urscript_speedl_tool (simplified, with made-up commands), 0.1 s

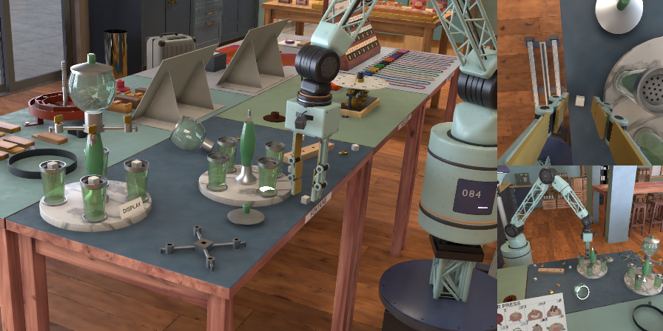R 189 694 1663, 0 100 0, -79 0 61, 50. Camera 738, 2 36 93, 100 -5 0

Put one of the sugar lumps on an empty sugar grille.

speedl(in_tool([-0.002, -0.002, 0.006, 0.01, -0.04, 0.00]), a=5)
rq_move(183)
